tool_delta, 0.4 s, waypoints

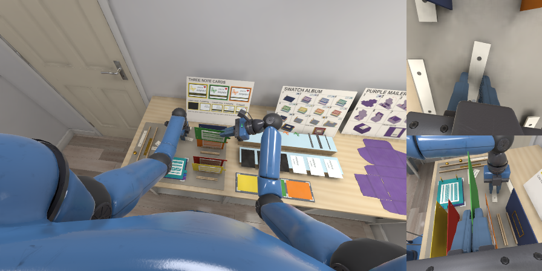R 95 606 401, -81 57 14, 14 -5 99, 5. L -128 841 530, 0 100 0, -29 0 -96, 21. Base. Head 11 57. Camera 860, 0 84 54, 100 0 0

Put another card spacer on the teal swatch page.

R500500500500500500495 L490534448500500474479 B500500500 E500500
